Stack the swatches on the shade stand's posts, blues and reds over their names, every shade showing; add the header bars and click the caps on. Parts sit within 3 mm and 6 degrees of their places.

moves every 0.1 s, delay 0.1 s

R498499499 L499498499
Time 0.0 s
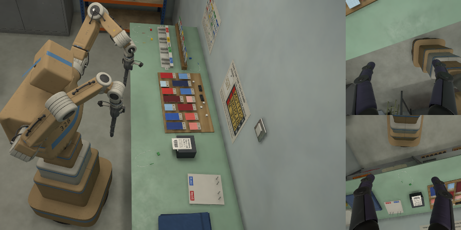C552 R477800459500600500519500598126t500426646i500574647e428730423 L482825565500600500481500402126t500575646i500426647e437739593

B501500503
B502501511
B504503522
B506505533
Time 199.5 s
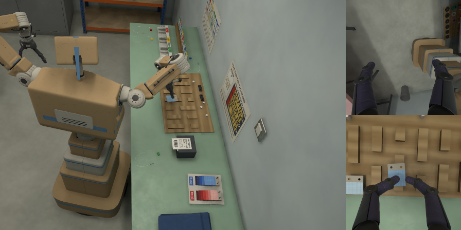C552 R558863570535593504512500401018t500481645i500515645e550759533 L338825582500600500599500484126t500575646i500426647e310740535

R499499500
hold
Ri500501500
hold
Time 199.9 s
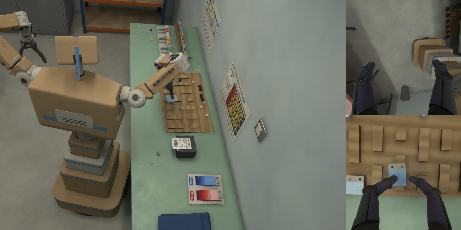C552 R557863570535593504512500401025t500478646i500520647e550760533 L338825582500600500599500484126t500575646i500426647e310740536

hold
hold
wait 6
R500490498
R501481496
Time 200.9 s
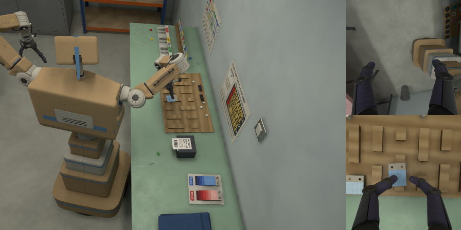C552 R557863570535593504512500401026t500478646i500521647e550760533 L338825582500600500599500484126t500575646i500426647e310740536

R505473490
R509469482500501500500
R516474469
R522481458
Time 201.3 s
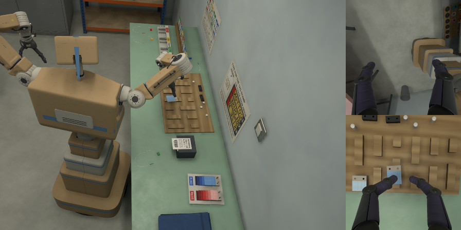C552 R560851565535594505511501401026t500478646i500521647e552753525 L338825582500600500599500484126t500575646i500426647e310740536

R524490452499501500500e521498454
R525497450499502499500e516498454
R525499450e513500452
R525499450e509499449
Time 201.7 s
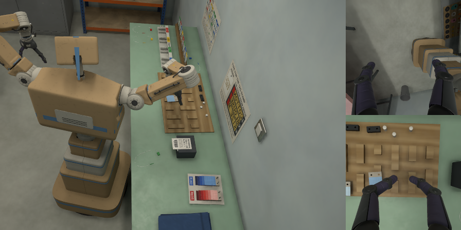C552 R569848544535594504510501400026t500478646i500521647e561752504 L338825582500600500599500484126t500575646i500426647e310740536

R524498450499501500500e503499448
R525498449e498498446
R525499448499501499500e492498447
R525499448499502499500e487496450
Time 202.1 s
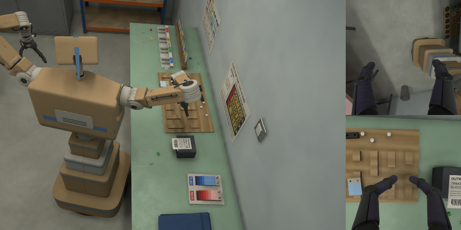C552 R579848522535594504509501400026t500478646i500521647e561752479 L338825582500600500599500484126t500575646i500426647e310740536

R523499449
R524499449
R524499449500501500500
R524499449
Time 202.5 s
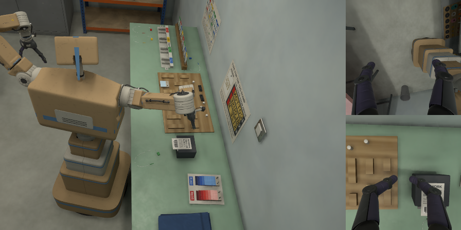C552 R588849500535594503508500400026t500478646i500521647e553750459 L338825582500600500599500484126t500575646i500426647e310740536

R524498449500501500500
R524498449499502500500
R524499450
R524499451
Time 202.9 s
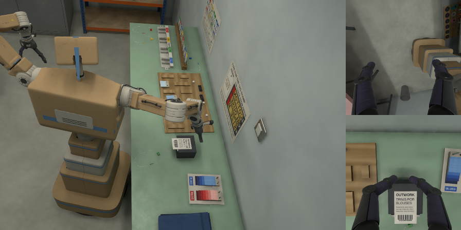C552 R598849478535594502506500400026t500478646i500521647e543750446 L338825582500600500599500484126t500575646i500426647e311740536

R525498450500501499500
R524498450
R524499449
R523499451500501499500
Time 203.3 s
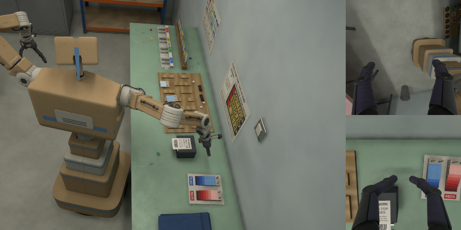C552 R608849456535594502505500400026t500478646i500521647e539752440 L338825582500600500599500484126t500575646i500426647e311740536

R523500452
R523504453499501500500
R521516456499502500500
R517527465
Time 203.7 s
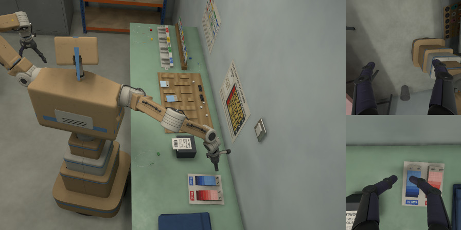C552 R617851435535594502504500400026t500478646i500521647e541758439 L338825582500600500599500484126t500575646i500426647e311740536

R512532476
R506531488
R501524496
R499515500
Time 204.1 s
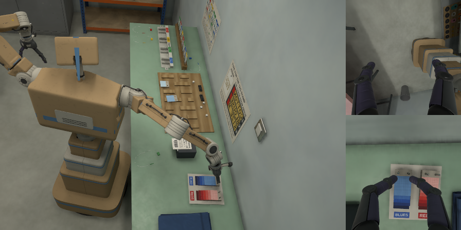C552 R621864425535594501503500400026t500478646i500521647e547770438 L338825582500600500599500484126t500575646i500426647e311740536

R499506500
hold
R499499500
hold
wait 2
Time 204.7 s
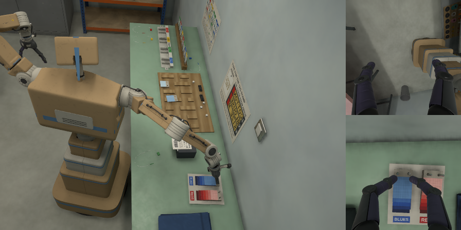C552 R621867425535594501503500400026t500478646i500521647e548773438 L338825582500600500599500484126t500575646i500426647e311740536

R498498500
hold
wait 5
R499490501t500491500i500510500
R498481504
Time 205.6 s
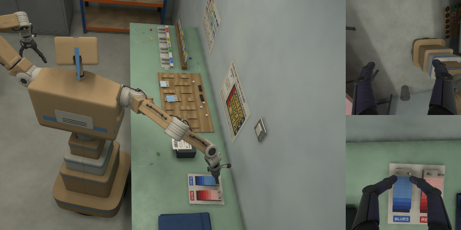C552 R621867425535594501503500400026t500478646i500521647e548773438 L338825582500600500599500484126t500575646i500426647e311740536

R494473510t500492500i500508500
R490470519500499500500
R484475532500498500500e485475498
R479484544501498500500
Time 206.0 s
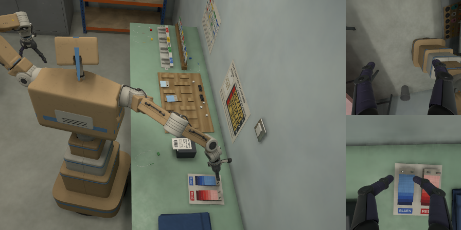C552 R619857430535594500503499400044t500469646i500530647e545764439 L338825582500600500599500484126t500575646i500426647e311740536

R478492548501498500500
R477497549
R476499551501498501500
R476499551
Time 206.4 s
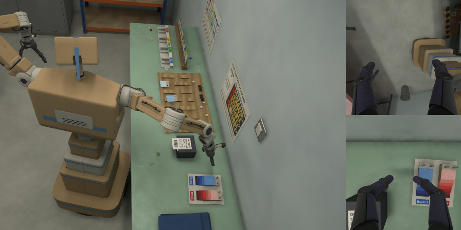C552 R611853451536593501505500400045t500469646i500530647e541756439 L338825582500600500599500484126t500575646i500426647e311740536

R477499550500498500500
R478499549500498500500e510498512
R477499549501498500500
R476499550
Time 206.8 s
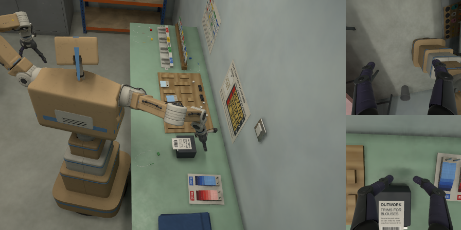C552 R602853473536593502508499400045t500469646i500530647e544753444 L338825582500600500599500484126t500575646i500426647e311740536

R476499550500498501500
R477499550500498501500
R477500549
R477499550501498500500
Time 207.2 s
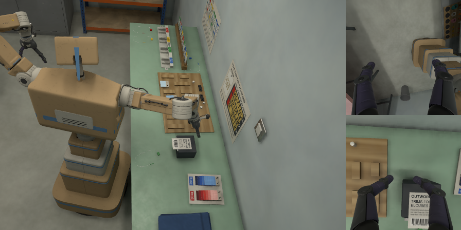C552 R593853496536593503510499401045t500469646i500530647e552753454 L338825582500600500599500484126t500575646i500426647e311740536

R477499549
R477499548500498500500
R478499547500498500500e520522544
R481499543e513515545
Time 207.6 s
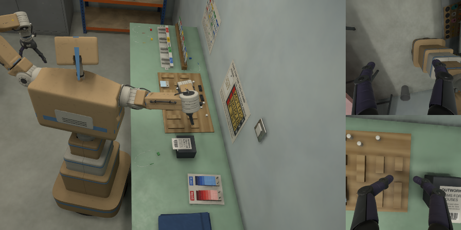C552 R584853518535593504513500401045t500469646i500530647e563759470 L338825582500600500599500484126t500575646i500426647e311740536

R481498541501499500500e507509546
R481498539e498494547
R481498539501498500500e489482550
R479498544
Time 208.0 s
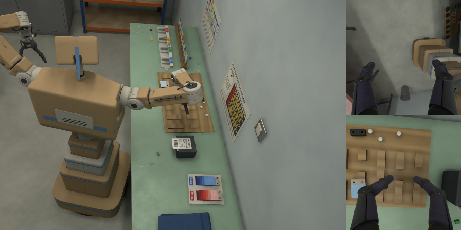C552 R578853536536593504514499401045t500469646i500530647e567761490 L338825582500600500599500484126t500575646i500426647e310740536

R477498550501497500500
R476500551e476492555
R476502549501498501500e476498548
R478512545501497501500e476505545
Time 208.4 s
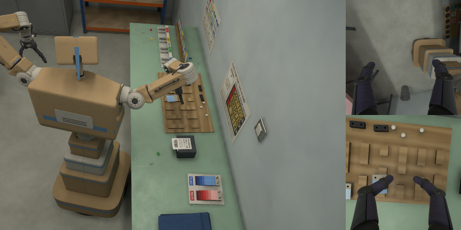C552 R569853557536593505516499401045t500469646i500530647e559755515 L338825582500600500599500484126t500575646i500426647e310740536

R481523540e478515543
R488529527501498500500
R494529514
R498522505502498500500
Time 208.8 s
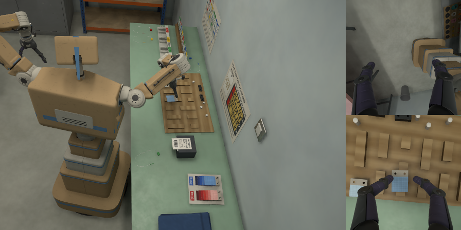C552 R562863574536593505519498402045t500469646i500530647e550760533 L338825582500600500599500484126t500575646i500426647e310740536

R500514500
R500507499
hold
hold
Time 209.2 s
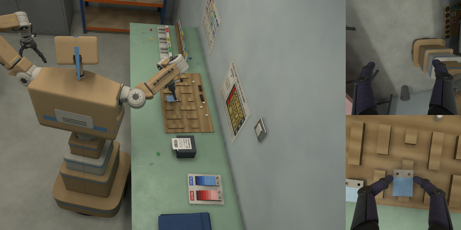C552 R562870576536593507520500402045t500469646i500530647e550765536 L338825582500600500599500484126t500575646i500426647e310740536

hold
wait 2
R501498498
hold
hold
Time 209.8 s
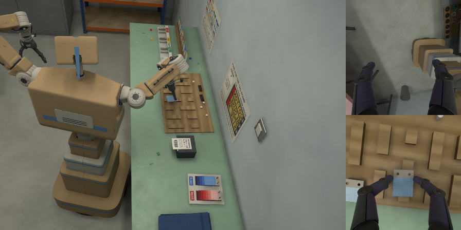C552 R562870576535593507520500402045t500469646i500530647e550765536 L338825582500600500599500484126t500575646i500426647e310740536

R501499499
hold
R500499499
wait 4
R499505499
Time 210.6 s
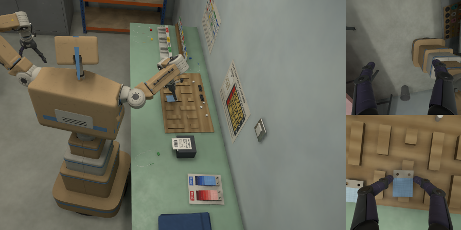C552 R562870576535593507520500402045t500469646i500530647e550765536 L338825582500600500599500484126t500575646i500426647e310740536

R499511499
R499511499
R500506499
R500502499
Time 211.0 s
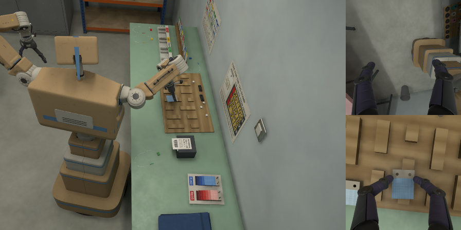C552 R562874576536593507520500402045t500469646i500530647e550767538 L338825582500600500599500484126t500575646i500426647e310740536

hold
hold
Rt500505500i500494500
hold
Rt500505500
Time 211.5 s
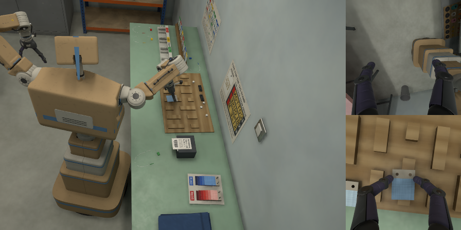C552 R562875576536593507520500402043t500470646i500530647e550768538 L338825582500600500599500484126t500575646i500426647e310740536

Rt500505500i500494500
Rt500510497i500485495
Rt500521493i500470488
Rt500527489i500461481
Rt500526489i500462482
R500497499i500463483
R500492499t500525490i500464483
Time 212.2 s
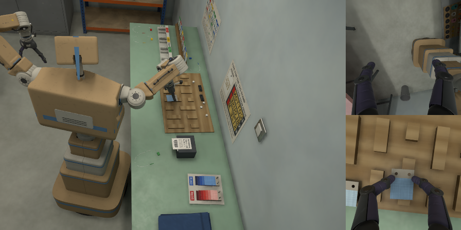C552 R562875576536593507520500402037t500473646i500526647e550768538 L338825582500600500599500484126t500575646i500426647e310740536

R500485499
R500479499i500463483
R500477499
R500478499
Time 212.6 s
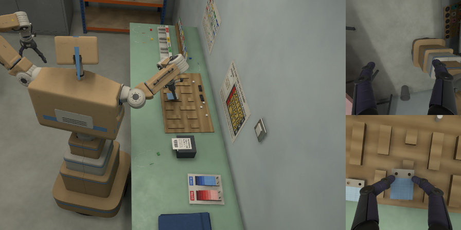C552 R562868576536593508520500402037t500473646i500527647e550764536 L338825582500600500599500484126t500575646i500426647e310740536

R500484499
hold
R500498499
hold
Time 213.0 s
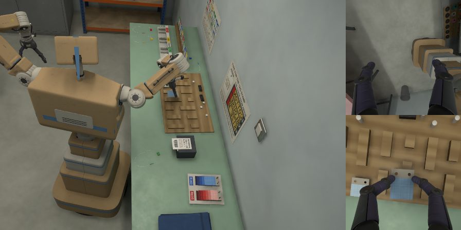C552 R562863576535593508520500402037t500473646i500527647e550760534 L338825582500600500599500484126t500575646i500426647e310740536

hold
hold
B500502498
B500503497
hold
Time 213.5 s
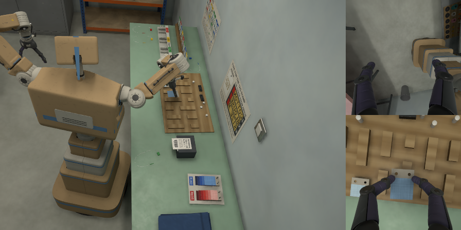C552 R562863576535593507520500402037t500473646i500527647e549760534 L338825582500600500599500484126t500575646i500426647e310740536

hold
hold
R501490498e502499497
R501481496e507498491
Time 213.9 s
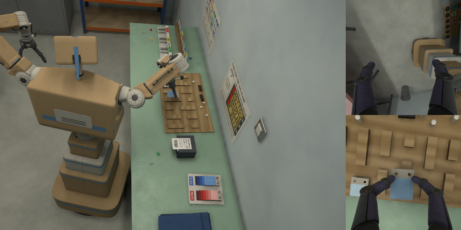C552 R561863575536593507520500402037t500473646i500527647e549760533 L337825583500600500599500484126t500575646i500426647e310740536

R504473489500501500500
R509469481500502500500
R515472468
R520482456499502500500
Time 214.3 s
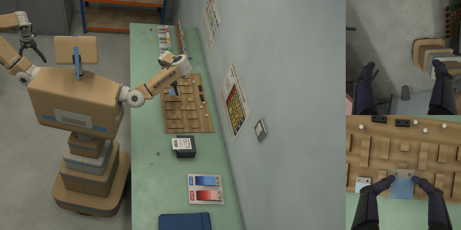C552 R563853571536593507519501402037t500473646i500527647e553756525 L337825583500600500599500484126t500575646i500426647e310740536

R523490450e522500453
R525497448500502499500e518500451
R524499448e511497452
R524499447499502500500e508499448
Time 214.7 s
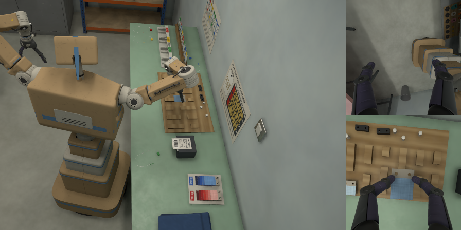C552 R572848551536593507517501401037t500473646i500527647e562755503 L338825583500600500599500484126t500575646i500426647e310740536

R523498447499502500500e505504446
R523499447499502499500e499501448
R524499447499502499500e491494450
R523499447499502500500e485492453
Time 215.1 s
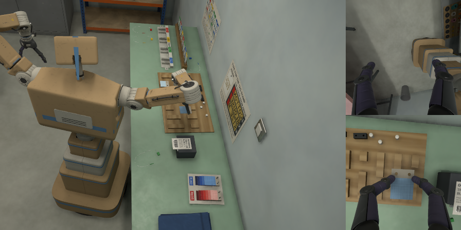C552 R580848528536593506515501401037t500473646i500527647e562755479 L338825583500600500599500484126t500575646i500426647e310740537

R522499447499502500500e482491457
R522499448499502500500e480491461
R523498448499502500500
R523498448499502500500
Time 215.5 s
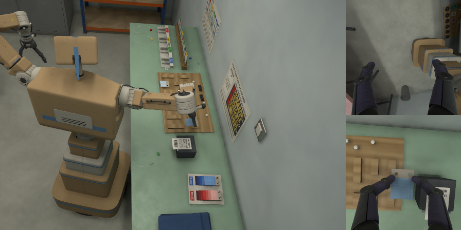C552 R590849505536593505512501401037t500473646i500527647e554751459 L338825583500600500599500484126t500575646i500426647e310740537

R523498448500502499500
R522499449500502499500
R523499447
R523499448500502500500
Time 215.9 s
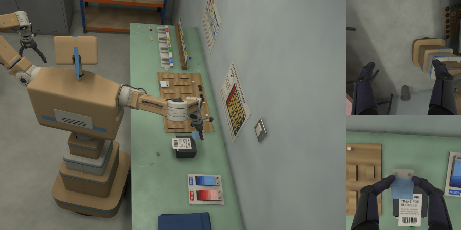C552 R599849483536593504510500400037t500473646i500527647e544751447 L338825583500600500599500484126t500575646i500426647e310740537

R522498449
R523498448499502500500
R522498449
R523499449500502499500
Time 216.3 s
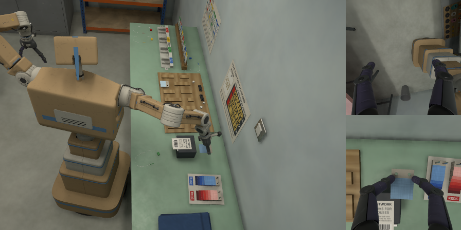C552 R608849460536593503507500400037t500473646i500527647e539752441 L338825583500600500599500484126t500575646i500426647e310740537

R522500450500502499500
R522504450
R519516455499502500500
R516527463
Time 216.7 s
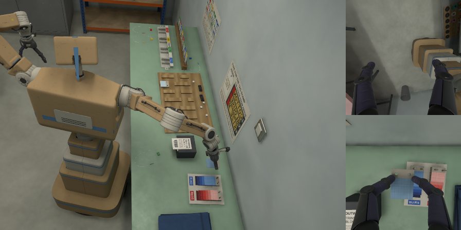C552 R617850437536593503506501400037t500473646i500527647e541758439 L338825582500600500599500484126t500575646i500426647e310740537

R511531477500502499500
R505531488
R501524496499501499500
R500515499
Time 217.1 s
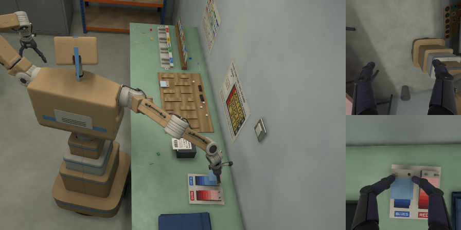C552 R621863425536593502503501400037t500473646i500526647e547770438 L338825582500600500599500484126t500575646i500426647e310740537

R499506500
R499501500
hold
hold
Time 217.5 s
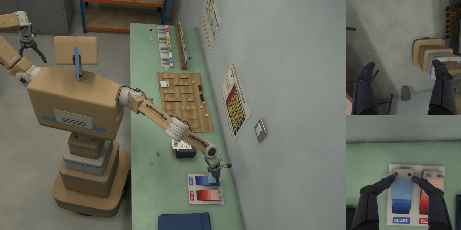C552 R622867425536593501503500400037t500473646i500526647e548774438 L338825582500600500599500484126t500575646i500426647e310740537

hold
hold
R498498500
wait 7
R499499498
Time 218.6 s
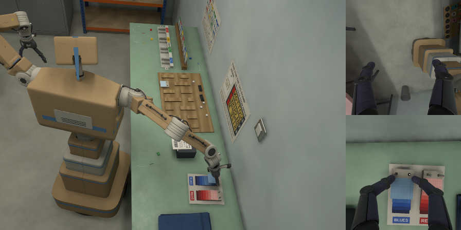C552 R621867425536593501503500400037t500473646i500526647e548773438 L338825582500600500599500484126t500575646i500426647e310740537

R499499498500499500500
hold
R499500500
R499502500
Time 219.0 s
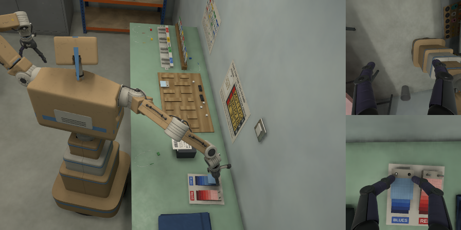C552 R621868425536593501504500400037t500473646i500526647e548774438 L338825582500600500599500484126t500575646i500426647e310740537

R499504500
R499504500
R499504499
R499504499
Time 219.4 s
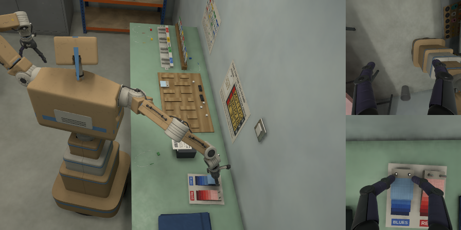C552 R621870425536593501504500400037t500473646i500526647e548775438 L338825582500600500599500484126t500575646i500426647e310740537

R499504500
R499504500
R499504500
R499504500
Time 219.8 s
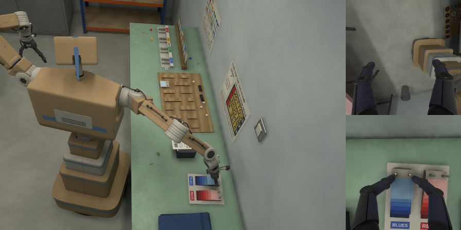C552 R621872425536593501504500400037t500473646i500526647e548777438 L338825582500600500599500484126t500575646i500426647e310740537

R499503500
hold
hold
R499499499i500464483
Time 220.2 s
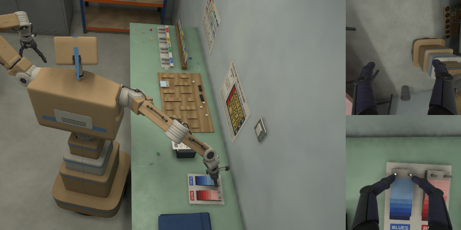C552 R621874425536593501504500400037t500473646i500526647e549778438 L338825582500600500599500484126t500575646i500426647e310740537

Rt500520492i500470487
Rt500508497i500486495
Rt500498500i500501499
Rt500496500i500504499
Rt500496500i500505499
